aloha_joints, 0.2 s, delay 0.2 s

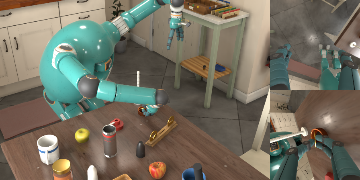R joints 112 59 -89 78 143 -86 75, 478 -107 41, -57 46 -68, 52 -44 -73, 1, tips 0 -9 145, 12 9 147, -12 9 147. L joints 153 90 -95 111 -61 99 -37, 439 271 240, 0 0 -100, 0 -100 0, 126, tips 0 75 145, 12 -74 147, -12 -74 147. Torso joints 335. Base. Camera 1125 -1238 922, -45 73 -51, 85 53 0
[2.662, 1.576, -1.657, 1.943, -1.063, 1.734, -0.650, 1.00, 0.000, 0.075, 0.145, 0.012, -0.074, 0.147, -0.012, -0.074, 0.147, 1.960, 1.035, -1.545, 1.367, 2.498, -1.494, 1.306, 0.01, 0.000, -0.009, 0.145, 0.012, 0.009, 0.147, -0.012, 0.009, 0.147, 0.335, 0.000, 0.000, 0.000]

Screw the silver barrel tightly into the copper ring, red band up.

[2.662, 1.576, -1.657, 1.943, -1.063, 1.735, -0.650, 1.00, 0.000, 0.075, 0.145, 0.012, -0.074, 0.147, -0.012, -0.074, 0.147, 1.961, 1.036, -1.545, 1.368, 2.499, -1.495, 1.307, 0.06, 0.000, -0.013, 0.145, 0.012, 0.013, 0.147, -0.012, 0.013, 0.147, 0.335, 0.000, 0.000, 0.000]
